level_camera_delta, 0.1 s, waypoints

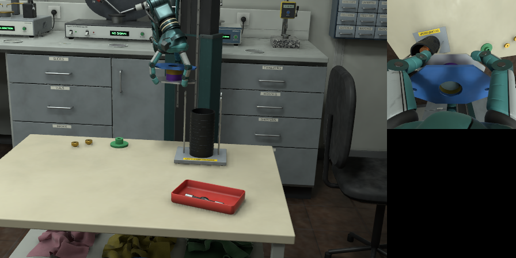R -57 338 1609, 0 100 0, -72 0 69, 95, tips 0 -54 152, 45 26 152, -54 31 153. Base. Camera 602, 1 30 95, 100 -3 0

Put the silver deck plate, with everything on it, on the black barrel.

R582496480500490500485t499517498i475490495m527482497 B500500501
